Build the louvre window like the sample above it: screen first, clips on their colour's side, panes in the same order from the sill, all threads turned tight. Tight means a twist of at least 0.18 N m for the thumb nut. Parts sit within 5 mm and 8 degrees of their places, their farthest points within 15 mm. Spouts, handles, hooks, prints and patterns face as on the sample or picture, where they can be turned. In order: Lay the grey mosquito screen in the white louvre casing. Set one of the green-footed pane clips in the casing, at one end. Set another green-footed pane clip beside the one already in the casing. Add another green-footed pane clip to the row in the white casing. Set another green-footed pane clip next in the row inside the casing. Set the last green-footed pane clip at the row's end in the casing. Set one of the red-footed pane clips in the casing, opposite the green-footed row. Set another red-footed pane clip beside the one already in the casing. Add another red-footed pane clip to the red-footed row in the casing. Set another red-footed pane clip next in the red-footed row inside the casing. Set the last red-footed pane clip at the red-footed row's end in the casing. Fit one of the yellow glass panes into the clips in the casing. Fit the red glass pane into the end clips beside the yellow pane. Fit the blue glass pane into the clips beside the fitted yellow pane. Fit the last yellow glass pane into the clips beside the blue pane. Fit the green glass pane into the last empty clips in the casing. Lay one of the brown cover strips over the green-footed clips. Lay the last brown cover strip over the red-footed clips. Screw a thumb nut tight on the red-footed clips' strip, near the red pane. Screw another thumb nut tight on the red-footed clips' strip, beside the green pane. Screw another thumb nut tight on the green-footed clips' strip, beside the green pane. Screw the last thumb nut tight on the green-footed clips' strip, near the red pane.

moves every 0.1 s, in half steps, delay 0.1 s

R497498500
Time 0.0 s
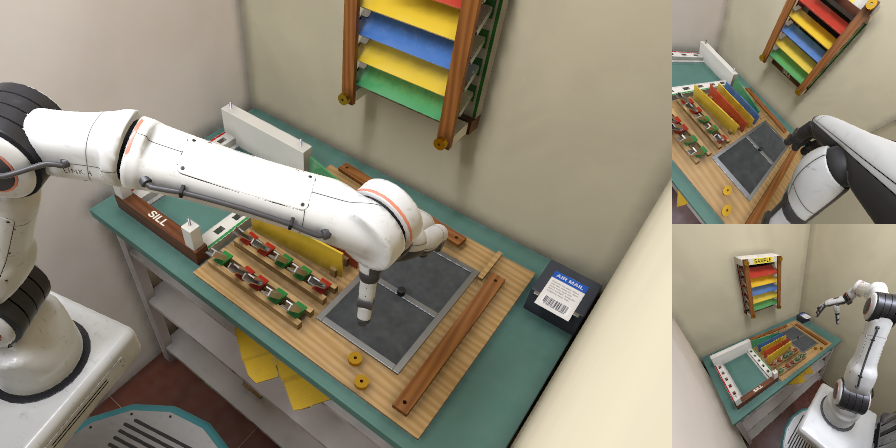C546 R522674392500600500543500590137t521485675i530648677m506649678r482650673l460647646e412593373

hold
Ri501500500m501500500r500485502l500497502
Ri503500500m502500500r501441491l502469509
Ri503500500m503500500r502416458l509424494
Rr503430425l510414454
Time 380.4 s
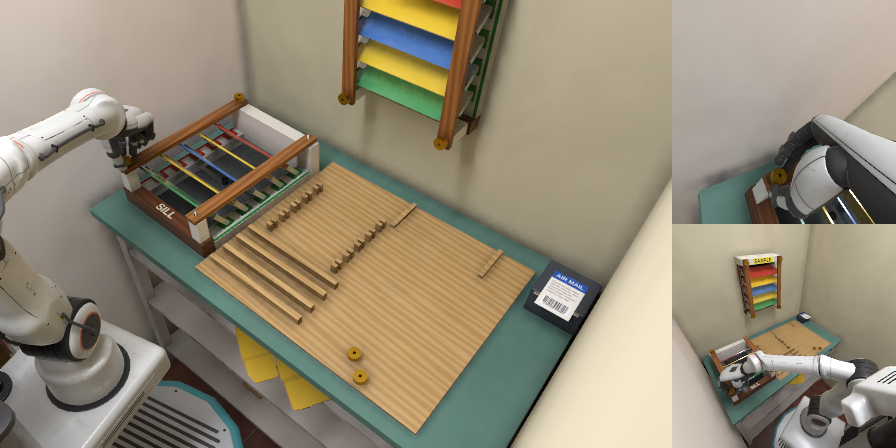C546 R371718521489599511502489599032t521539677i534593679m509593678r486557593l469555584e370636382

R501498498502530507500
R503496500502532507500
R503496500501532508500
R498498506502524507500
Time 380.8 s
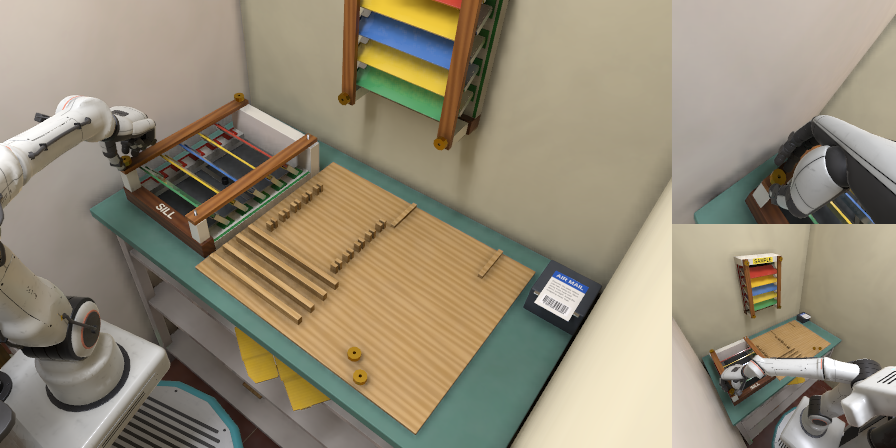C546 R372718521486598515526489596031t521540677i534592678m509592678r486557593l469555584e371636378

R485498516500512503500
R483500525
R489500532500500500500t503504499
R502500535t502506499
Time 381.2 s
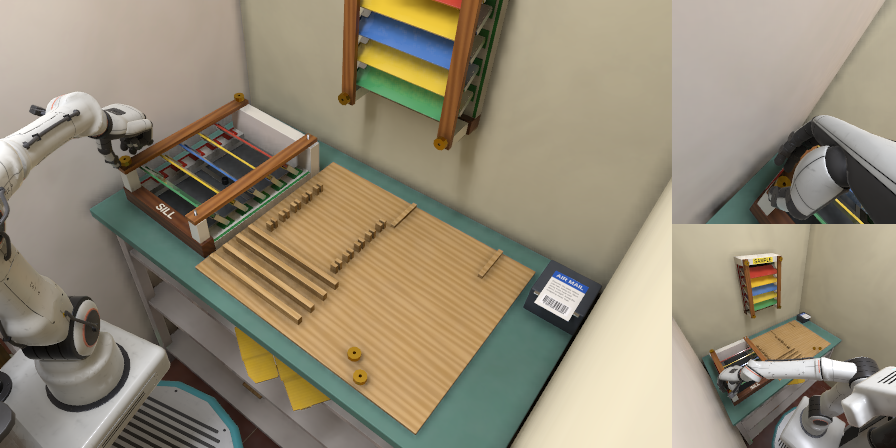C546 R369718526485597517535489593036t522535677i534592678m509592678r486557593l469555584e373635383

R516500534t501509499
R530498527t499509499
R537498512t496507499
R541500494t494504499
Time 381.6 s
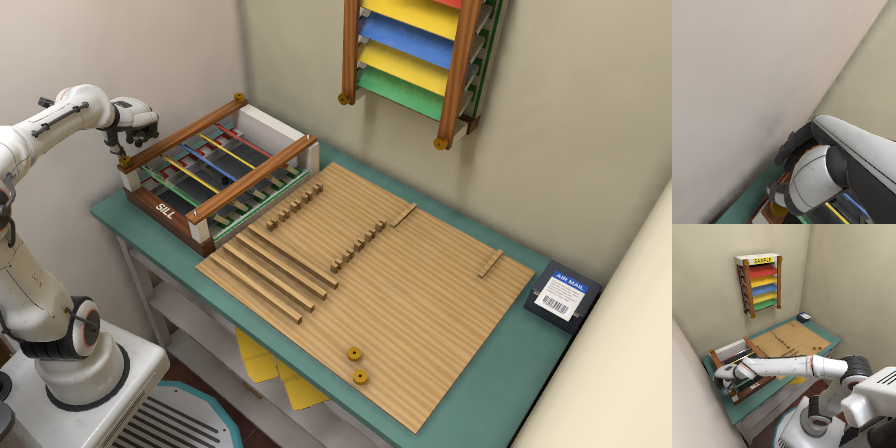C546 R372718531485597517534489593028t527544677i534592678m509592678r486557593l469555584e372635388

R535500479t493500499
R524502468t494497500
R512502463t496494501
R498500465t497491502
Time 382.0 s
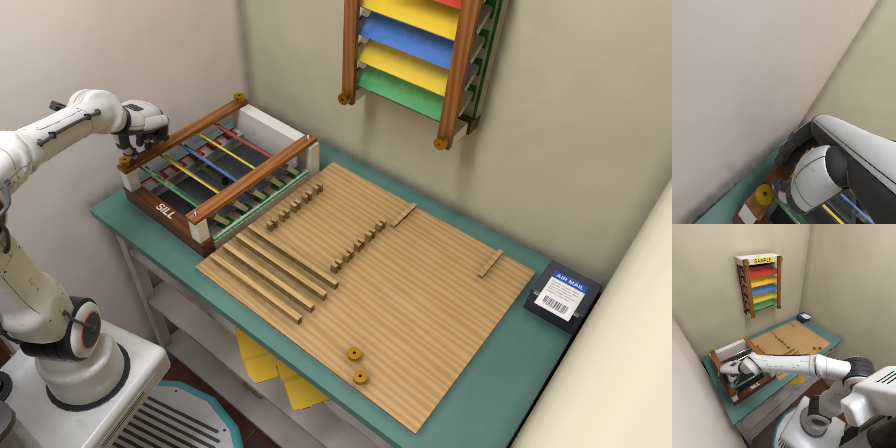C546 R378718526485597517534489593022t520549675i534592678m509592678r486557593l469555584e371635383

R485500467t499490502
R475500477t501492501
R468498489t502495501
R468500502t503498501
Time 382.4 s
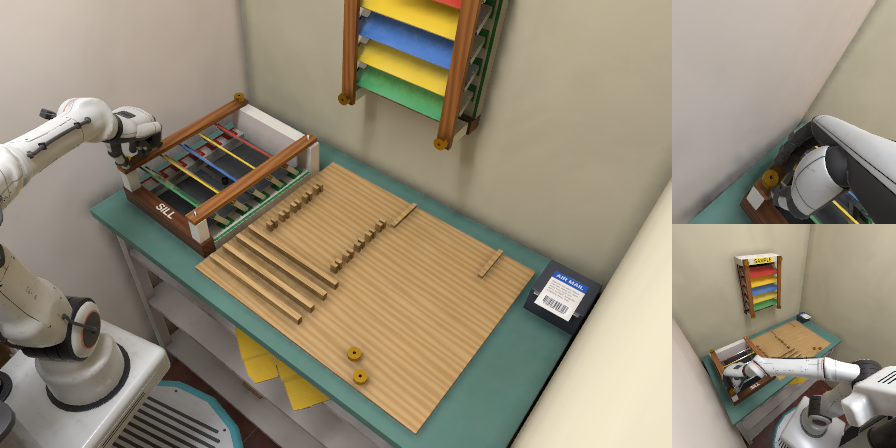C546 R373718521485597518534489593033t519538677i534592678m509592678r486557593l469555584e372637378

R472498516t503501500
R480498525t502503500
R490500531t502504499
R504500534t502506499
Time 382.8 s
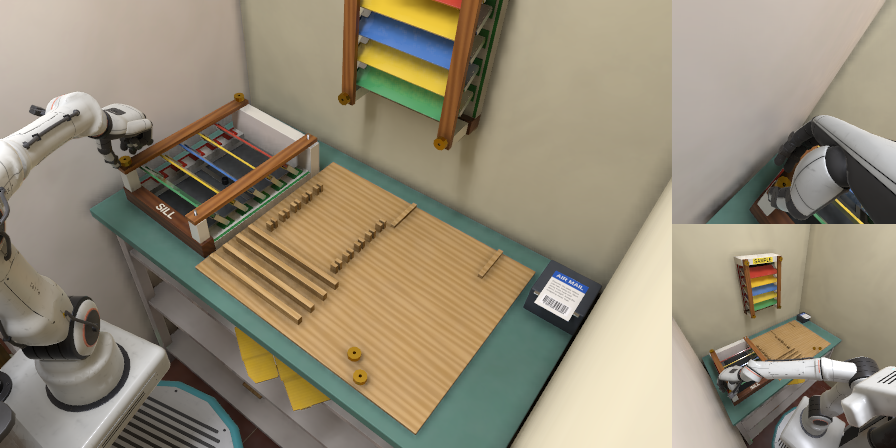C546 R369718525485597517534489593036t520535678i534592678m509592678r486557593l469555584e373636381

R516500534t501508499
R530498527t498509499
R537498512t497507499
R541498494t494505499
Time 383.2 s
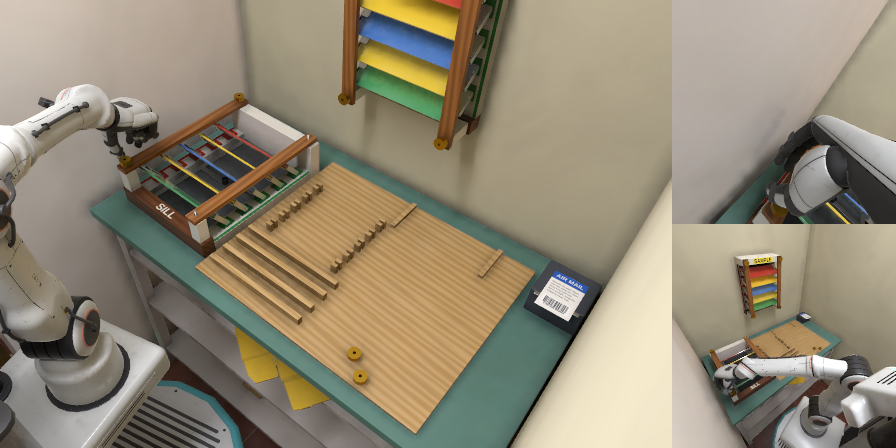C546 R372718531485597517534490593029t527542677i534592678m509592678r486557593l469555584e372635388

R538498479t492501499
R526502467t493497500
R512500463t496494500
R496498466t499494501
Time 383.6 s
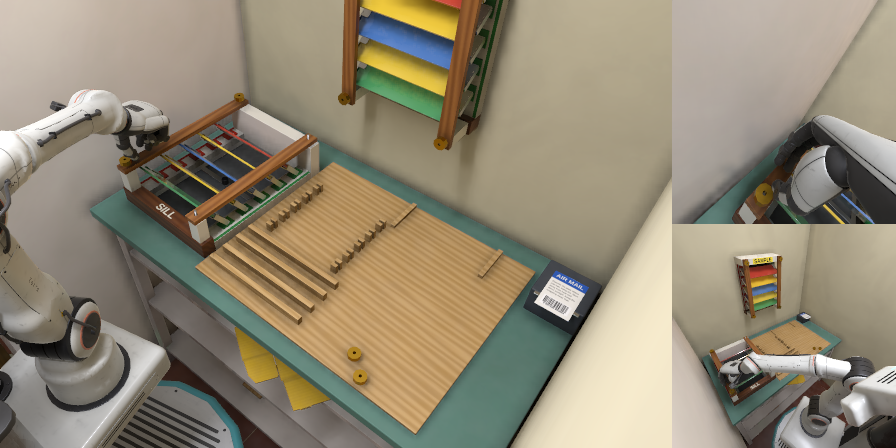C546 R378718526485597517534489593025t518546675i534592678m509592678r486557593l469555584e371635383

R484498469t501493501
R475500477t502495501
R470498489t503496501
R473502496498492499500t503494501i500503500m500504500
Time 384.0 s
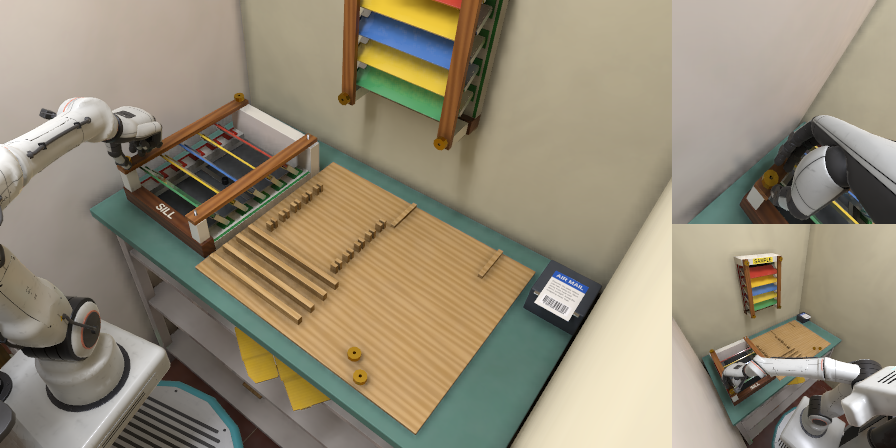C546 R374718521485597518534489593032t519539676i534592678m509592678r486557593l469555584e371637377

R482502493498480493500t503495501
R493502492499472492500t502498500
R500500497498468493500t501501500
R502500501498468493500
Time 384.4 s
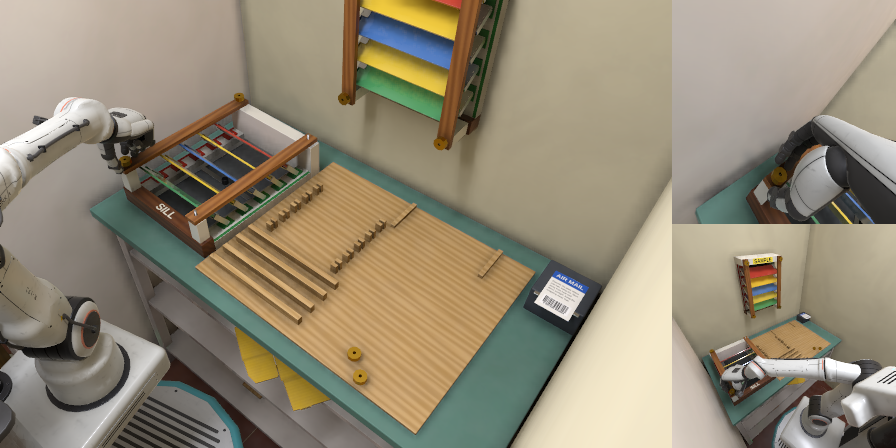C546 R371719520488598514518488598039t522535677i534595678m509596678r486557593l469555584e371637377

R502500501498468493500t500502500
R500500500498468493500
R499498502499470492500
R500500500499470492500
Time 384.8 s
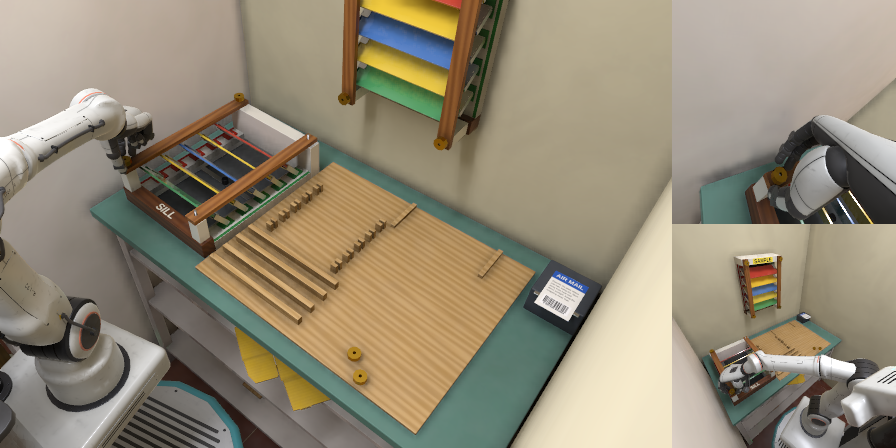C546 R371719520491599510493489599037t522537677i534595678m509596678r486557593l469555584e370636382

R500500500499468494500
R500498500498468493500
R500500500499470492500
R500500500499476494500
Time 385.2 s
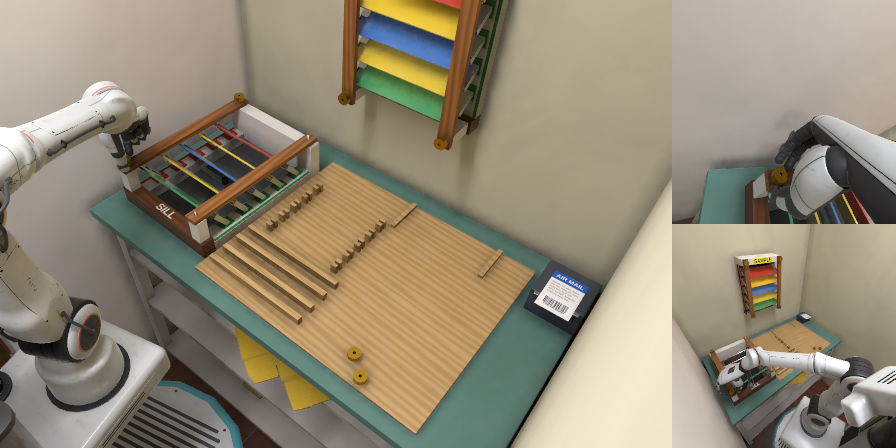C546 R371719520496600508469492595037t522537677i534595678m509596678r486557593l469555584e370635386

hold
R501498498
R501498498500500500500
hold
hold
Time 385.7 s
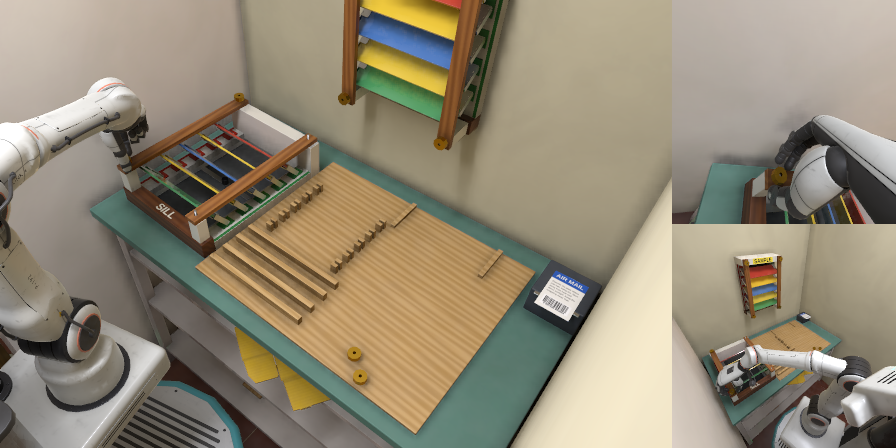C546 R371719520497600507461492592037t522537677i534595678m509596678r486557593l469555584e371635389

Rt500503500i500497500m500497500
Rt500504499i500498499m500498499
Rt500510498i499495499m500495499r500500497l501501498
Rt500503500i500499500m500499500r499500500l501500500
R501500498500502500500t500507498i499496499m500496499r500500498l501500499
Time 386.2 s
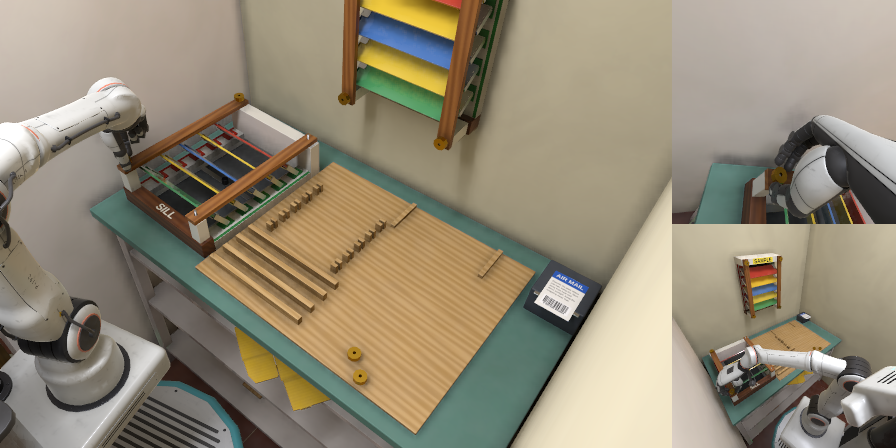C546 R371719520497600507461492592027t522544676i533591677m509592677r486557592l470556583e371635389

R501498498502514504500t499496501i500501501m500500501r500500502l500500502
R501498498501526508500l500500501
R503496500501530508500t499495501
R503498500502530507500t500498500m500501500
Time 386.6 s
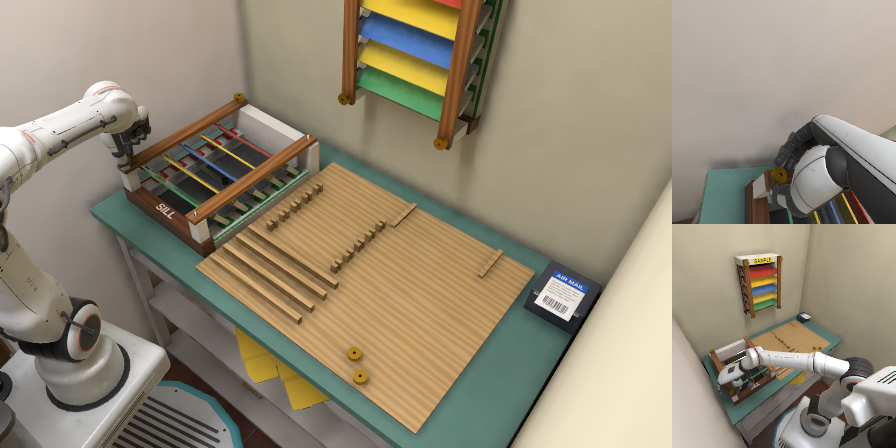C546 R371719520494600508474491596030t521541677i533592678m509592678r486557594l470556585e370635387

R501498498504530508500
R504498498501532508500t500501500
R504498498501532508500
R503496500502532507500
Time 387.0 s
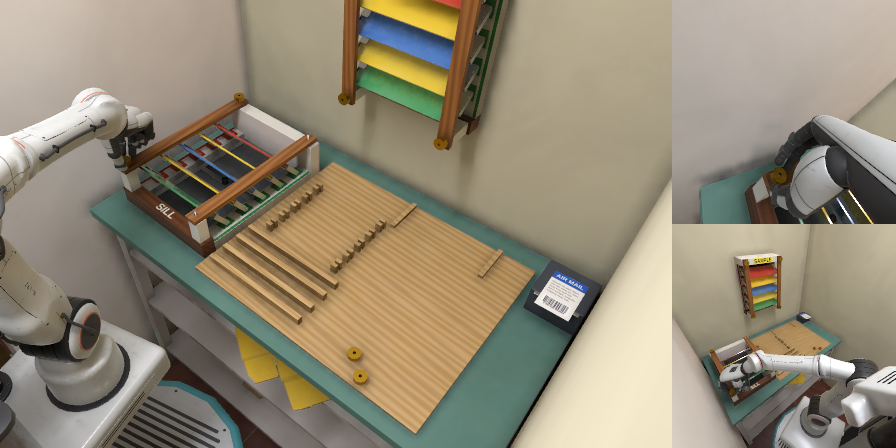C546 R372719521489599511499489599031t521540677i533592678m509592678r486557594l470555585e370636382

R503498500502532507500
R503498500502530507500
R501498498501530508500
R499498502501530508500t501501500
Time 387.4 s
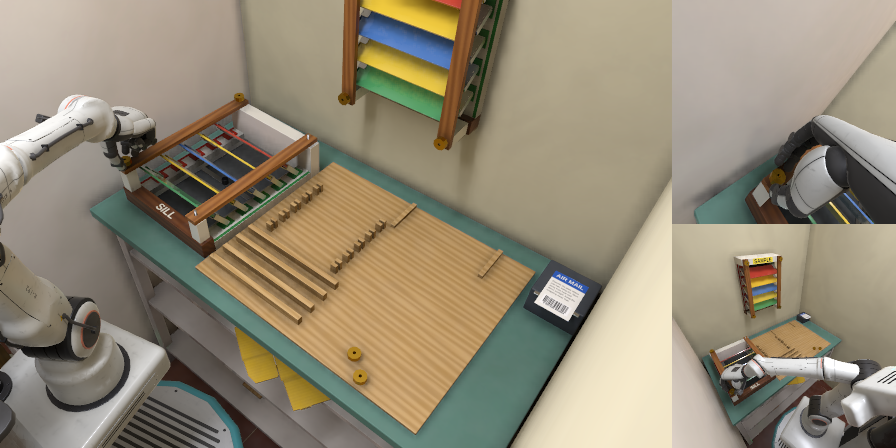C546 R372718521486598515523489597031t520540677i533592678m509592678r486557594l470555585e371636379

R491498511502518504500
R482498522
R486498530
R495500535t502505499
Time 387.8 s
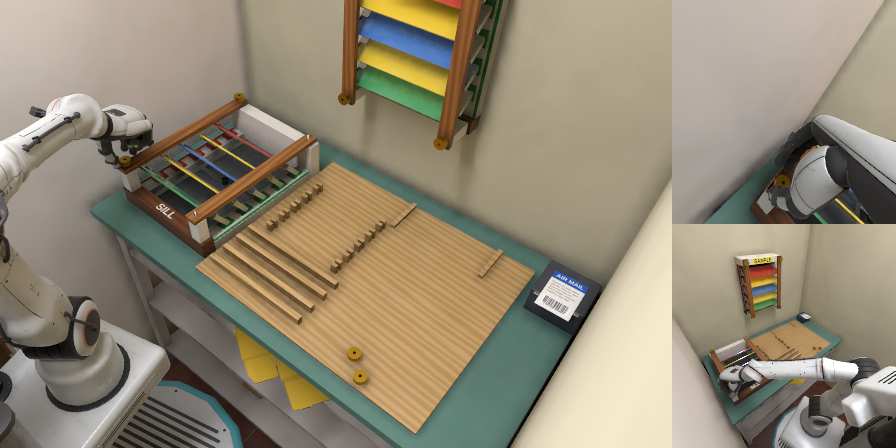C546 R369718524485597517534489593035t520536678i533592678m509592678r486557594l470555585e372636380

R509500536t503508499
R523500532t501512498
R535498518t498511498
R542498506t494513497
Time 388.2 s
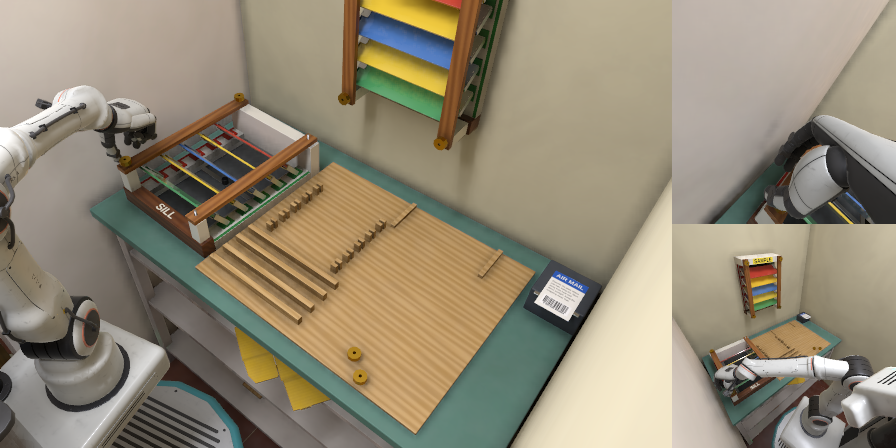C546 R371718531485597517534489593037t531534678i533592678m509592678r486557594l470555585e372635388

R542500490t491513497
R533502475t489504498
R518500465t493499500
R505500463t495495501
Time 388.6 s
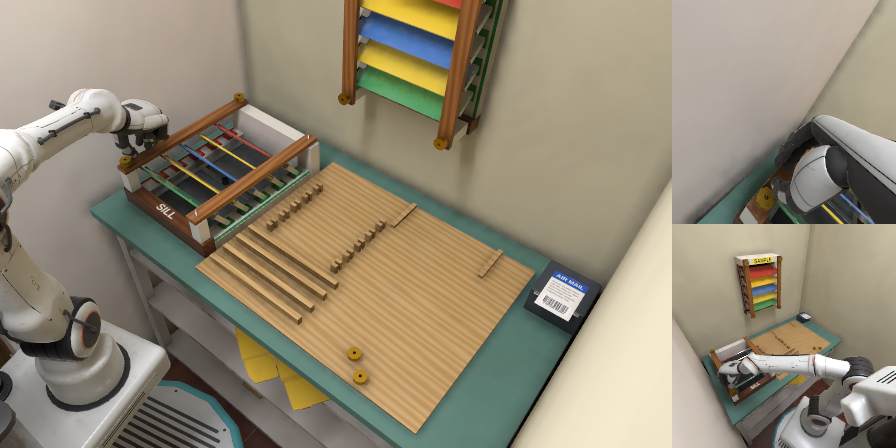C546 R378718528485597517534489593022t521549674i533592678m509592678r486557594l470555585e371635386

R491498467t499493502
R481500472t502492502
R471500485t503492502
R465500495t505492502
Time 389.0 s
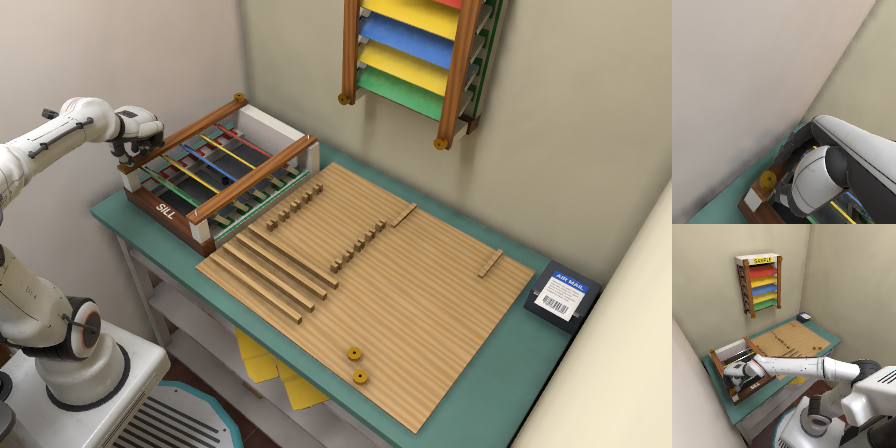C546 R376718521485597518534488593028t517544676i533592678m509592678r486557594l470555585e371636378

R467498509t506496501
R472498521
R483500530t504501500
R497500536t502502500
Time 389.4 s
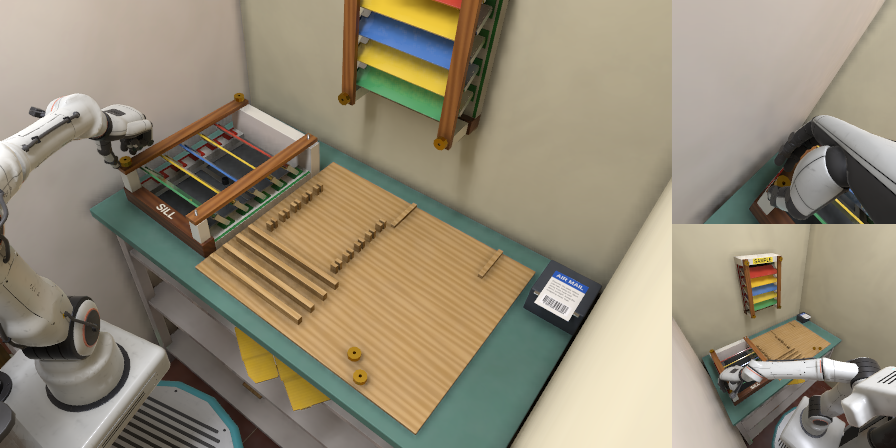C546 R369718525485597517534489593035t523536677i533592678m509592678r486557594l470555585e373636381

R509498533t501504500
R521498528
R533500516t497505499
R540498504t495507499
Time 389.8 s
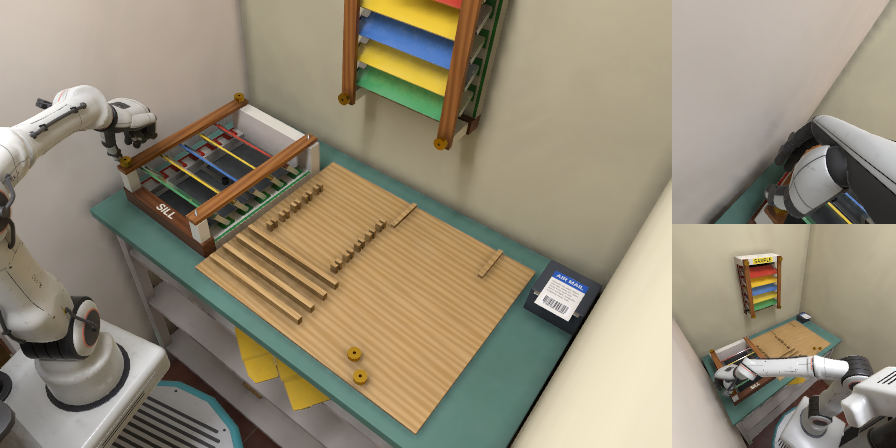C546 R371718531485597517534489593035t528537678i533592678m509592678r486557594l470555585e372635387

R538502485t492504499
R533502472t490500500
R519502464t492496500
R504502460t493491501
